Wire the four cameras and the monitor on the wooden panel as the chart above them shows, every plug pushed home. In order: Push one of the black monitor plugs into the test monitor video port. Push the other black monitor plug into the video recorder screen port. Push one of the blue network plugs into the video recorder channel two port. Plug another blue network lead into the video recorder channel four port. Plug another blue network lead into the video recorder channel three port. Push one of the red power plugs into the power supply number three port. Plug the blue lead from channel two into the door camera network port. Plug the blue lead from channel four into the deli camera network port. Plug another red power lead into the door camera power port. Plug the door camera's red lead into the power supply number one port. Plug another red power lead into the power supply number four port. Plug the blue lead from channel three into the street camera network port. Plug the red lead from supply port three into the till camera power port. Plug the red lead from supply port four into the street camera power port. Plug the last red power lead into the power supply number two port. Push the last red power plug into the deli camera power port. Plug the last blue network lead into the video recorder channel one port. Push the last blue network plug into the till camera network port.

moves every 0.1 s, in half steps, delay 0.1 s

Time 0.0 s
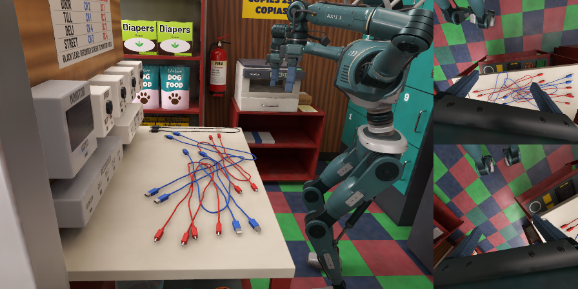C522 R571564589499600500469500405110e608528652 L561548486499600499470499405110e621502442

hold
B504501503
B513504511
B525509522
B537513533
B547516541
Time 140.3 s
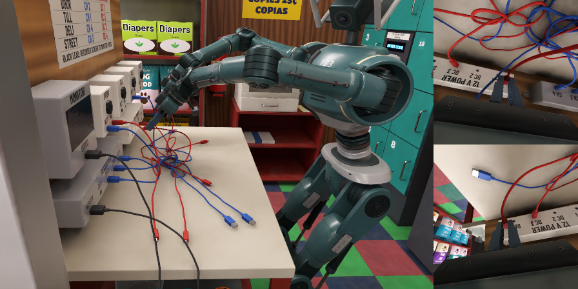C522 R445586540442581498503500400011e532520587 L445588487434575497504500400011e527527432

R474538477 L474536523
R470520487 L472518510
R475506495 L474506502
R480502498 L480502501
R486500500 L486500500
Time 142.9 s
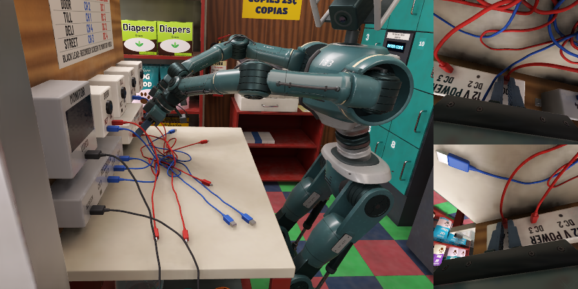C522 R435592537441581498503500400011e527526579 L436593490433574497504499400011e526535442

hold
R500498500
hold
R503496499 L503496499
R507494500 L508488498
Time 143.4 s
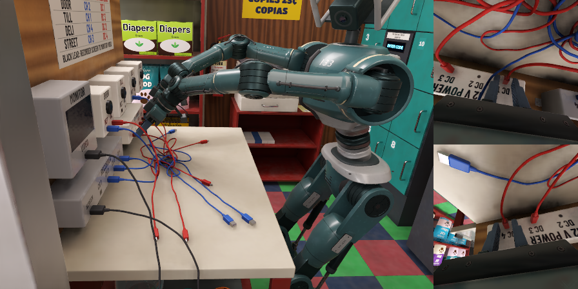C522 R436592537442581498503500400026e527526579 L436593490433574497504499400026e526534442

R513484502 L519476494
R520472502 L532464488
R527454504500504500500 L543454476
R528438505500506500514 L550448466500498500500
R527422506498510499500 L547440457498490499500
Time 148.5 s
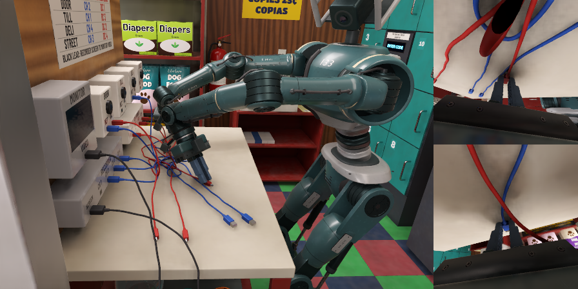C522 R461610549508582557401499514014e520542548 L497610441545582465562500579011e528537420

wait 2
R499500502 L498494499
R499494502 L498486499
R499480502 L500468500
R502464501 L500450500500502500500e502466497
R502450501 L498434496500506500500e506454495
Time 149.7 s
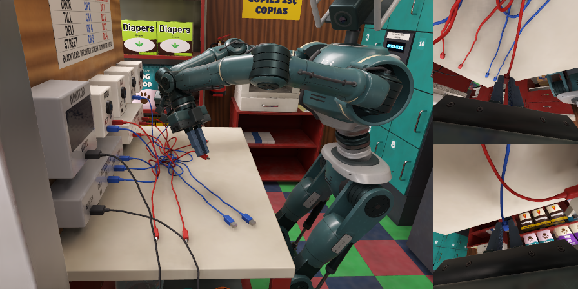C522 R462590550503582557400499507014e522524559 L492582437536582456577500563011e531519418

R511424512499472497500 L452424482499558502500
R500426514501468498500 L447434485500562500500
R483426515500460500500 L441440491500564500500
R468428515500452500500 L438442499499566502500
R458428515500448500500 L436444509499568502500
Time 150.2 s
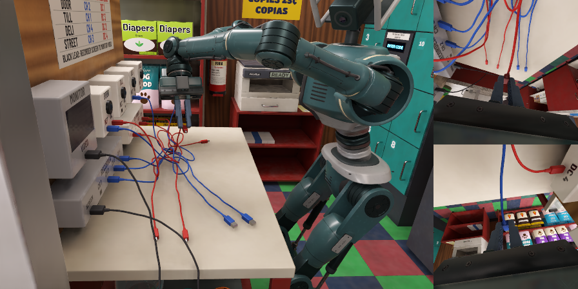C522 R463571553488582556402500479014e527512568 L480564434510582444598499517011e533511419

R453432512500446500500 L438450516500568500500e511472505
R455442505500444500500 L443464524502568501500e511476498
R463454501500442500500 L447476531502568501500
R472468495499442502500 L451488539500568500500
R478482492499442502500 L457496545499568502500
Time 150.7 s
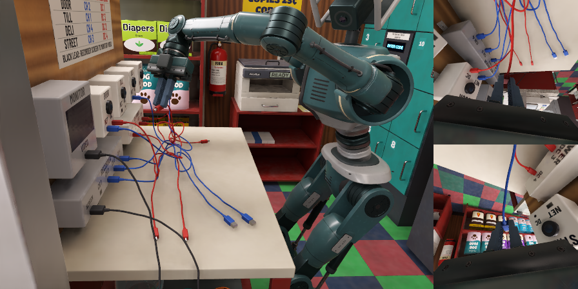C522 R452554555461582542426500432014e533505577 L463552439474582449589500454011e536505419

R488492489500444500500 L464500553502566501500
R494496484500444500500 L469500556502566501500
R495498479500444500500 L471500560502566501500
R496500478500446500500 L473500561502566501500
R495502479500452500500 L474498560500560500500
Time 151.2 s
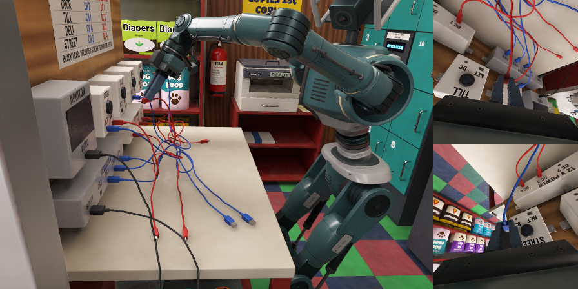C522 R448551551444582513477500403014e539508590 L452552455447582478538500408011e536507415

R492500483500462500500 L477498552500552500500
R494500488498476499500 L484500537502536501500
R496500492498486499500 L492500519502520501500
L497500508
hold
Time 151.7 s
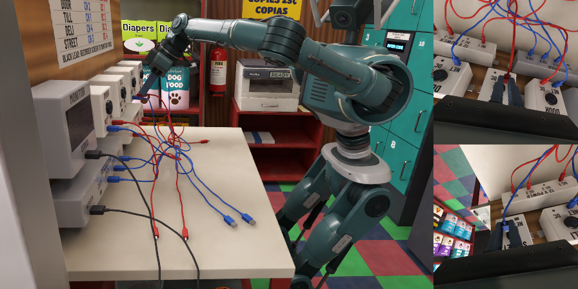C522 R447552547443582498503499400014e539511592 L448552465443582498504500400011e534510415

hold
hold
hold
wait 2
R496512492 L495512507
R492528483501500503500 L490528518497500501500
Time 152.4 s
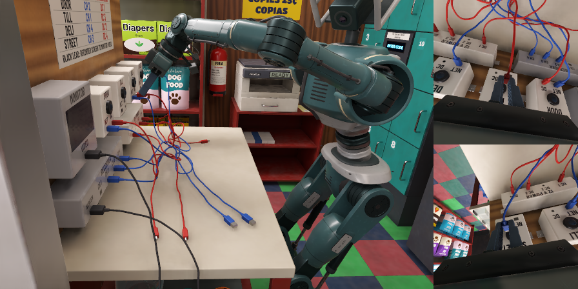C522 R446552547443582498503499400014e539511592 L447552465443582498504500400011e534510416

R487546474 L484544528497498501500
R483552469 L478550531499498502500
R477540477 L474536521
R473520486 L472520510
R475506495 L474506502
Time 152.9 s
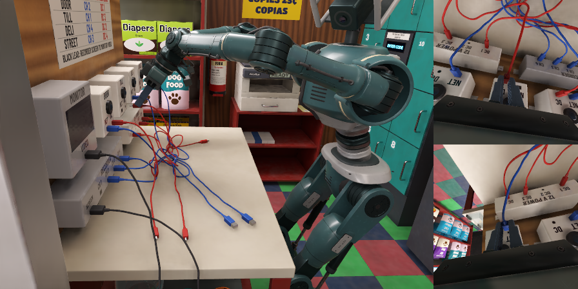C522 R441563541442581498503500400014e533515586 L441562471442582496505499400011e530516425

R480502498 L480502501
R486500500 L486498500
R487502501 L487500498
R490502500 L488500499
hold
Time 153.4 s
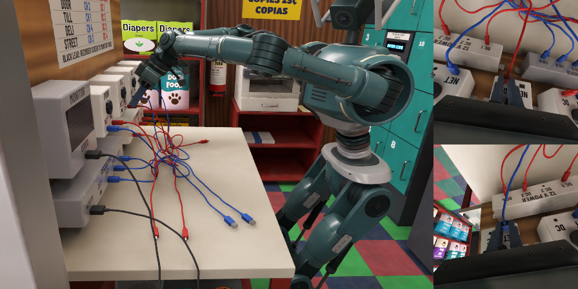C522 R438563540442582498503500400014e531517583 L438563472443582496505499400011e529518428

hold
hold
R487502501 L487500498
R478502500 L481502499
R473502501 L477502499
R470502501 L474502499
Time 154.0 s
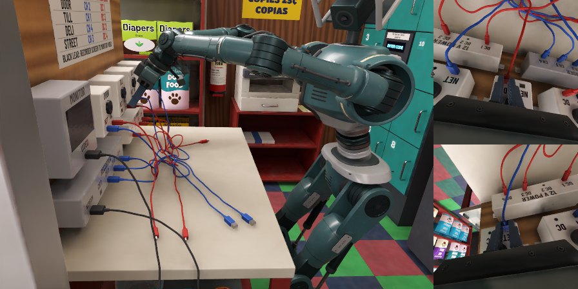C522 R437563540443582498503500400014e530517581 L438562472444583496505498400011e529519430

L475502497
R477504501
hold
hold
R490502500 L490500500
R501502503 L497500501
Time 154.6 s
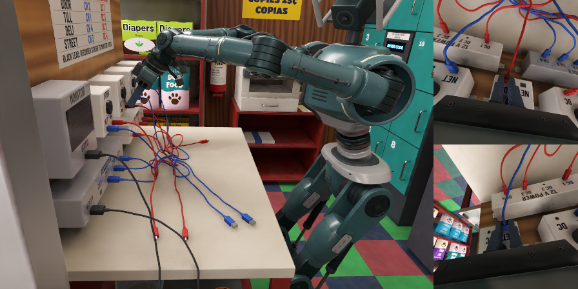C522 R436563540444583498503500400014e530518580 L437563471444583496504498400011e528520431

R502502501 L500500500
hold
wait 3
R502502501
hold
hold
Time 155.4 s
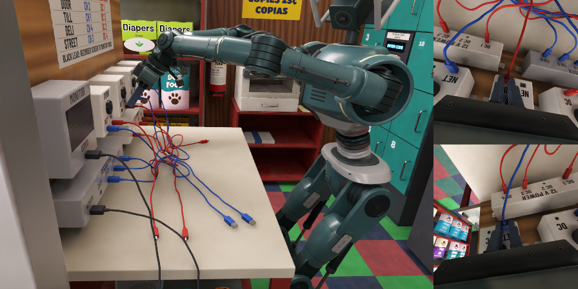C522 R436563540442581498503500400014e531517582 L437563472442582496505499400011e529518429

R503502502500502500515 L500500500500500500515
hold
hold
hold
hold
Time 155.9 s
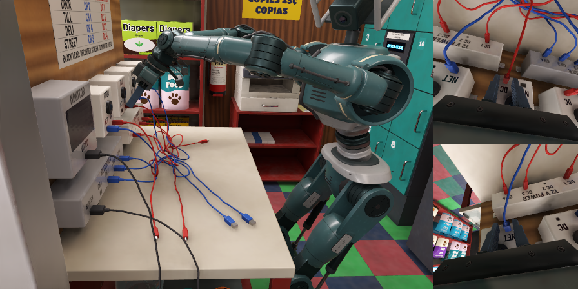C522 R436563540441581498503500400029e531517583 L437563472442582496505499400026e529518429

hold
R501498498
R506494499 L504496501
R513486502e508484506 L513488499
R525476505500504500500 L524478497500498500500
R536466511500516500500 L536470486500492500500e515464471
R544460521501532498500 L549464471499484502500
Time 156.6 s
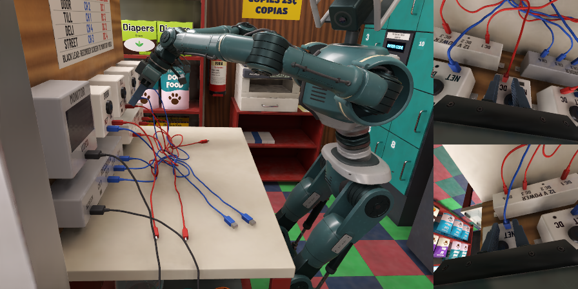C522 R439560541441581499501499400029e533514584 L439560471442582496505499400026e530516427

R543464525501548498497 L551466447499474502500
R537476523500560500500 L542474425499464502500
R529486518501566498500 L529484406500458500500
R523494509501566498500 L513492393500458500500
R523498501500568500500 L504498384499458502500
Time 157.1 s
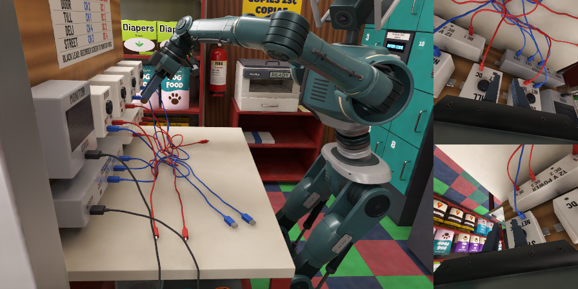C522 R451552547449581528450500413026e534505579 L451552452445580478535499407026e537506412

R528502498500568500500 L503500383498456503500
R535502492501566498500 L506500385498456503500
R539500486501566498500 L509500388499456502500
R547502477500568500500 L517502388499456502500
R554506471500568500500 L523504389497456501500
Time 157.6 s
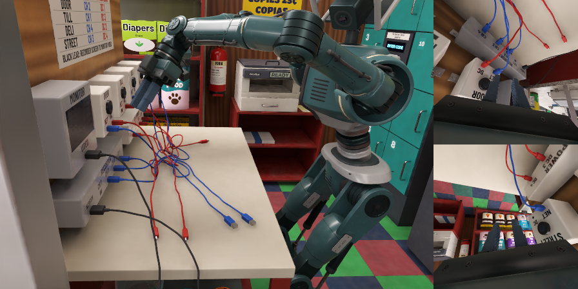C522 R460552544477582553408500460026e529505562 L454552420456579456570500429026e541507402

R558508465500568500500 L534506390496454502500e516498472
R561510457500566500500e492510448 L545512392496454502500
R564512449500566500500e495506448 L551514397497454501500
R564512442500568500500e499502446 L557516399497452501500
R563514434500568500500e505492436 L560516405497452501500
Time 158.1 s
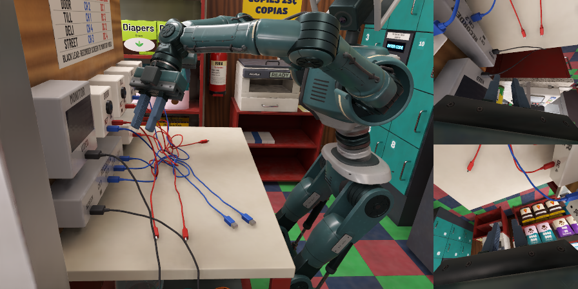C522 R475554534510582557402499517026e527507551 L464554393476577441592500461026e545507395

R558514426500568500500e512490430 L561518411497452501500
R552520424500564500500e510500436 L560522420497456501500
R545530424498560499500e501516452 L555532431496460499500
R535538432498554499500e494528474 L546540447497464498500
R524544444500546500500e486538493 L538542463498470499500
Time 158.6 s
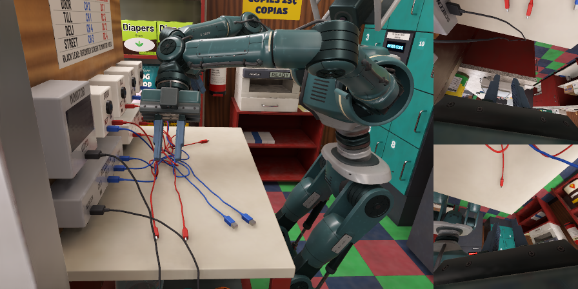C522 R490560514541582540430499572026e529507535 L480561370502575434600500504026e551511386

R515538457500534500500e487536498 L527536478498480499500
R508524474498520499500e492524502 L515522489500490500500
R504510488 L506510495500496500500
R502504497499502502500
hold
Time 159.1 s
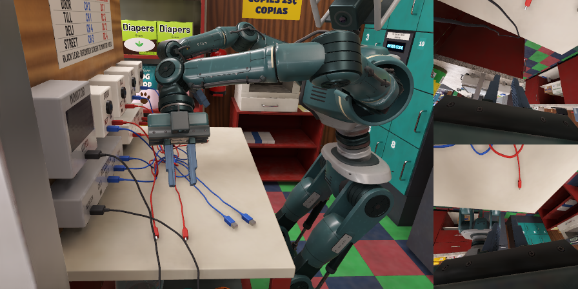C522 R494568504550582528452500588026e526514533 L487568363514574435598500521026e551514384

R499500502500500500500
hold
hold
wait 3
R498498499
hold
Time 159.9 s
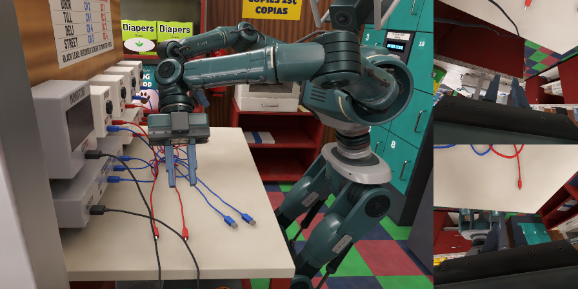C522 R494568504550582528452500588026e526514533 L487568363514574435598500521026e551514384

hold
hold
B500498500
B500492500
B500484500
L501498503 B500476500
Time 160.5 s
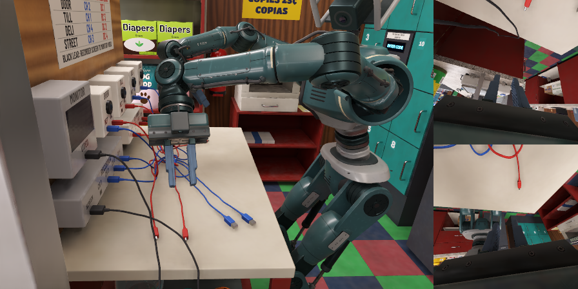C522 R494568506550582528452500588026e526514536 L486569365514574435598500521026e551514387

B499472500
B499471500
B500474500
B500479500
B500487500
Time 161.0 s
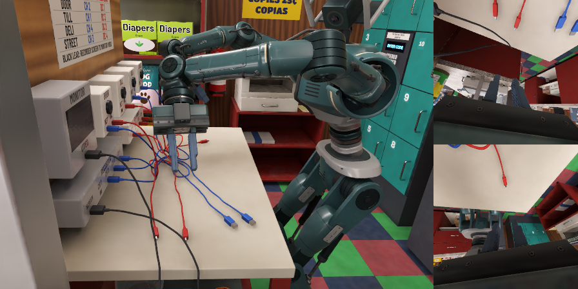C522 R493568521550582527452500588026e525514551 L486568381514574434598500520026e551514402

B500495500
hold
hold
hold
hold
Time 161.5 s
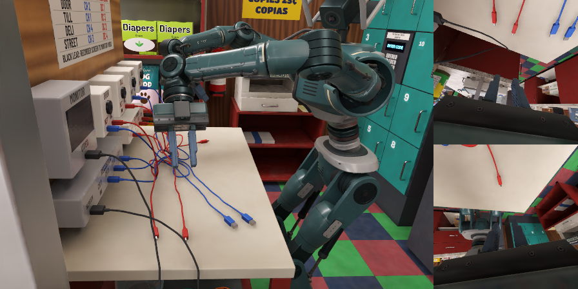C522 R493568523550582528452500588026e525514552 L486568382514574435598500521026e550514403

hold
hold
R500506500 L500506500
R500514500 L500514500
R500530500 L500530500
R500546500 L500546500
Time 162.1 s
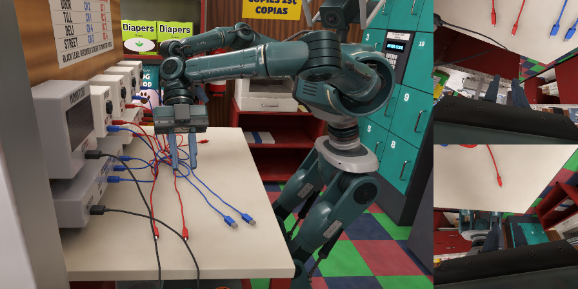C522 R493570523550582528452500588026e525515552 L486571383514574434598500521026e550515403

R500562500 L500562500
R500572500e487542508 L500572500e493542493
R500576500 L500576500e492546494
R500574500 L501574498
R501566498 L500566500
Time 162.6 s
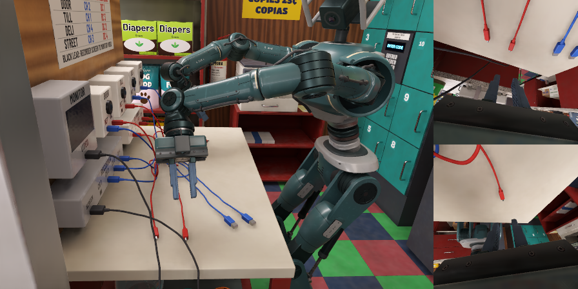C522 R493589523550582528452500588026e523524553 L486589382514574434598500521026e548524402

R501554498 L500554500
R500534500 L499536502e496526499
R500518500e497518505 L499518502e501522496
R500506500 L501508498e503512495
hold
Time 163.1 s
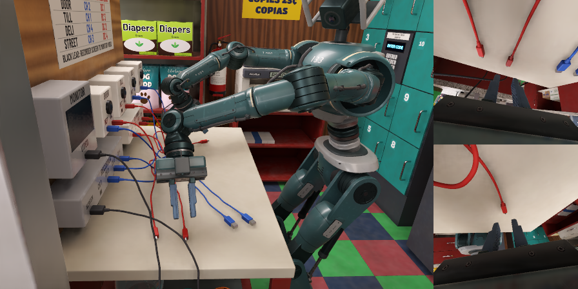C522 R493599523550582528452500588026e521533553 L486600382514574434598500520026e546532402

R500500500
hold
hold
R499510502 L501510503500502500500
R501522503500502500500 L499520504500506500500
R501528503 L499526504500508500500
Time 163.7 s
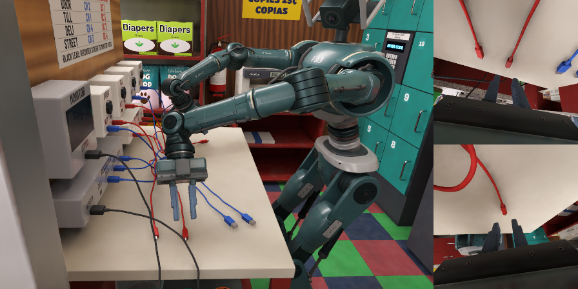C522 R493601523550582527452500588026e521533553 L486601383513574434598500519026e546532402

R501526503500504500500 L501526503502508501500
R500528500 L502528501
R500530500 L500526500
R500526500 L499520502
R500518500 L499512502
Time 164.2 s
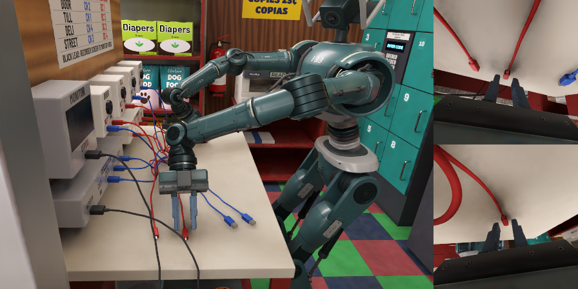C522 R493609524551582526454500589026e521539553 L486608383510575434599500515026e546535402

R500512500
R500506500
R500504500 L500500500
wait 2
L500502500
L500506500
L500508500
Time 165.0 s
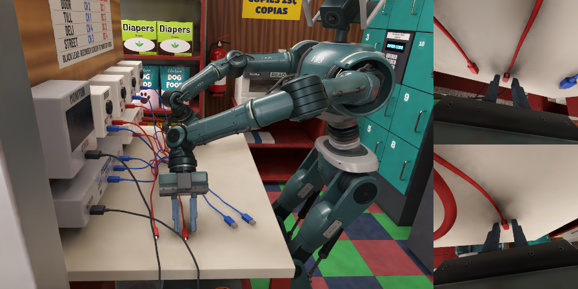C522 R493610524551582527454500589026e521540552 L486610383510575434599500515026e546536402

L498508499
L498508499
R500500500 L500500500
hold
hold
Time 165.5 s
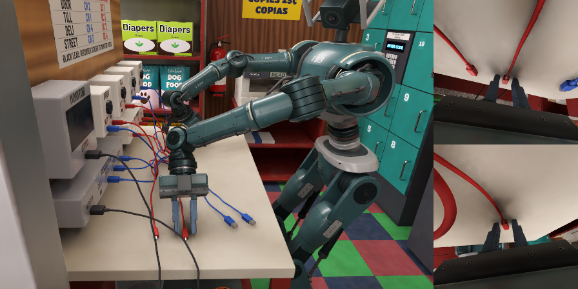C522 R493610524551582527454500589026e521540552 L486611383510575434599500515026e546537402

hold
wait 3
R500500500500500500474 L499502502500500500474
hold
hold
hold
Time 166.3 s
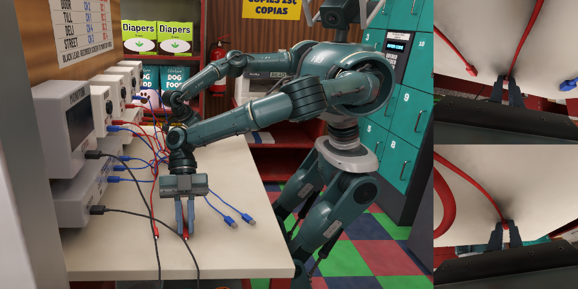C522 R493610524551582526454500589012e521540552 L486611383510575434599500515012e546537402

hold
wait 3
R498496499 L498498499
R498488499 L498490499
R500468500 L498470506500504500500
R499450504500498500500 L497452515500508500500
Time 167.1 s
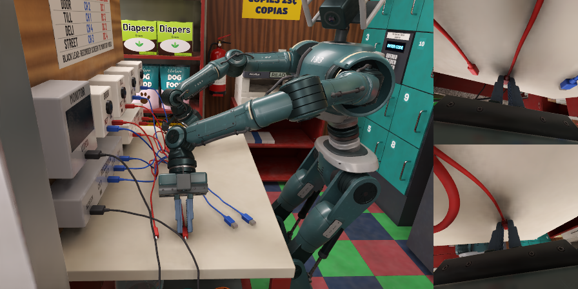C522 R493607523551582526454500589011e521538553 L486608384509575434599500513011e546535402

R496436512500492500500 L490436532500518500500
R492426522501484498500 L484424547498530499500
R487416533501470498500 L482420565498538499500
R481412545500460500500 L480426578500542500500
R473414554500454500500 L477438593500546500500
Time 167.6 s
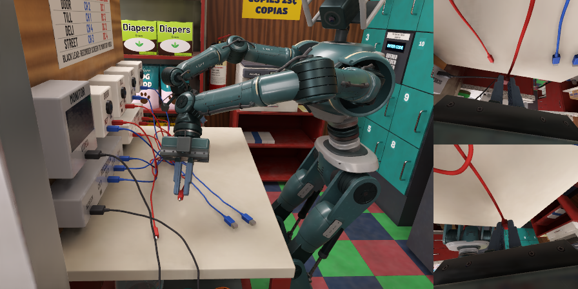C522 R490586531544582537436500577011e522523558 L481588399489574434599500484011e550524400

R466420559500448500500 L478450606500546500500
R459428567501442498500 L478458616500548500500
R453436572501440498500e516446530 L481462620500550500500e484468530
R447438570500436500500 L483464627500550500500
R443440565500434500500 L485468628500548500500
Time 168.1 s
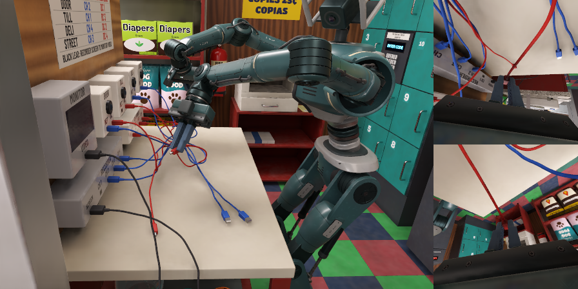C522 R479566549518582554405500531011e526509566 L476576431461574446581500441011e546516407

R440442559502434501500 L485478631502550501500
R440444551502434501500 L485488628502550501500
R443452544500434500500 L487498622500548500500
R443464536500434500500 L489506621500548500500
R447480527500434500500 L491510622502546501500
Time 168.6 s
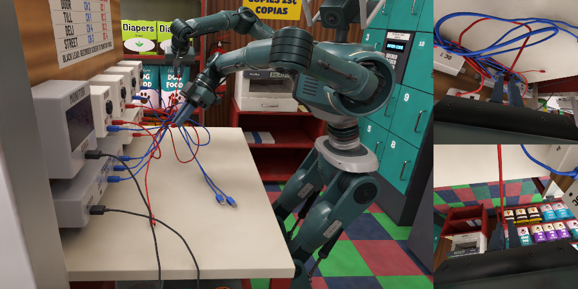C522 R463552562482582555405500469011e531500578 L472574466441574469546499411011e538514419

R454490517500434500500 L494512622502546501500e476500549
R459496511500434500500 L491514615500544500500
R462500506498434499500 L485514604501538498500
R468502497498434499500e515502552 L467518584503528499500
R471502492500434500500e516504550 L449522560502520501500
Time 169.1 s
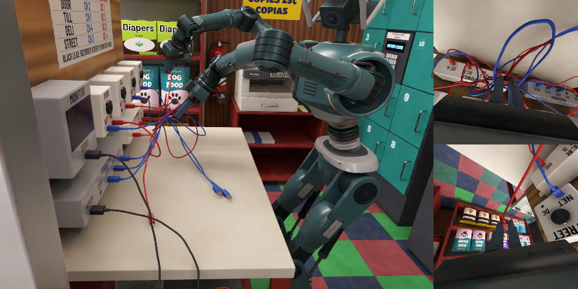C522 R452551564453582534442500419011e535499593 L467578496434575493511500401011e532517433

R475500487500434500500 L438520537502514501500
R480500484498436499500 L432516521502508501500
R484502481498442499500 L434512508500504500500
R486504481498450499500 L442508499
R490502486498466499500 L462504496
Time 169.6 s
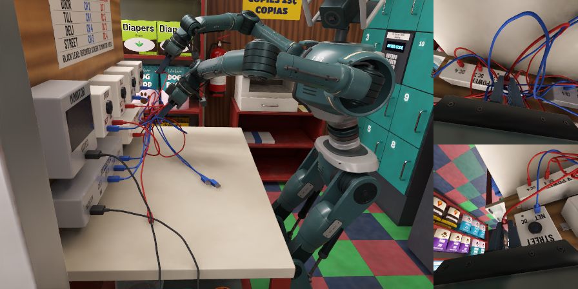C522 R446551559442582504495501400011e537504604 L450582500434575497504500400011e528524442

R495502494498482499500 L481502496
L491500499
hold
hold
hold
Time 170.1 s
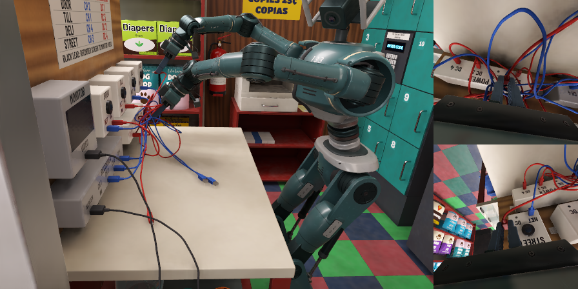C522 R445551559442582499503500400011e537505605 L447582500434575497504500400011e527525443

hold
hold
R500500500500500500500
hold
hold
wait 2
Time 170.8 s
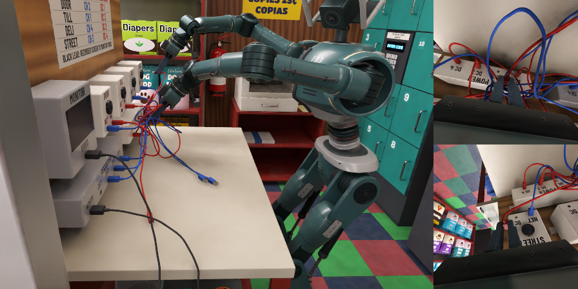C522 R445551558442582499503500400011e537505605 L447582500434575497504500400011e527524443

hold
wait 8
R502500501
hold
hold
hold
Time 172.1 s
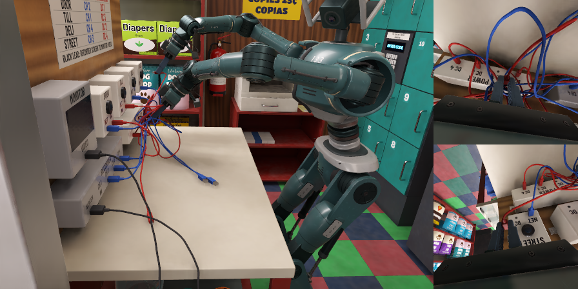C522 R446551558442582499503500400011e537505605 L447582500434575497504500400011e527525443

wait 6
L503504507
L508510513
L514518522
L518524527499498502500
L514530522
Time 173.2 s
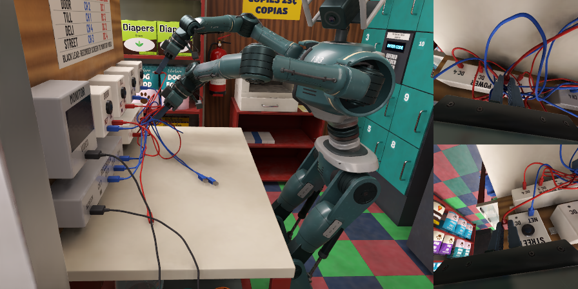C522 R446551558442582499503500400011e537505605 L450586504433574496505499400011e527526446

L510536514
L497534505
L483526500
L474516499
L471506500
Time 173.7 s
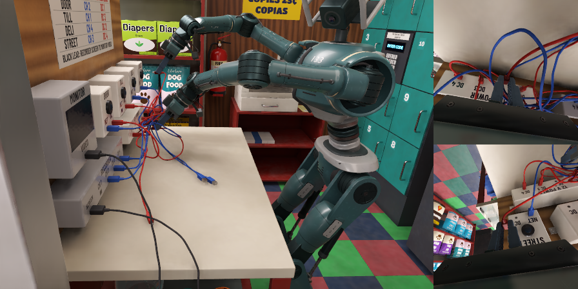C522 R446551558442582498503500400011e537505605 L448593505433574496505499400011e526530448

L477500501
L486498500
L493500500
hold
hold
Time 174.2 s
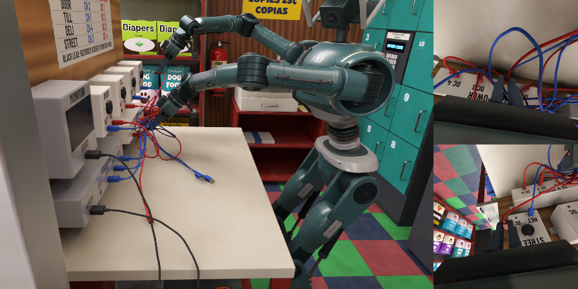C522 R446551558442582499503500400011e537505605 L444593505433574496505499400011e526532451

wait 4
L497500501
L493500500
L487500501
L480500501
L476502500
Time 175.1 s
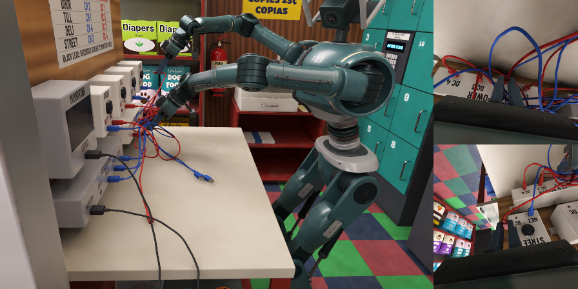C522 R446551558442582499503500400011e537505605 L442593505433574496505499400011e525533452

L477502499
L480500501
L484500501
L490500500
L494500501
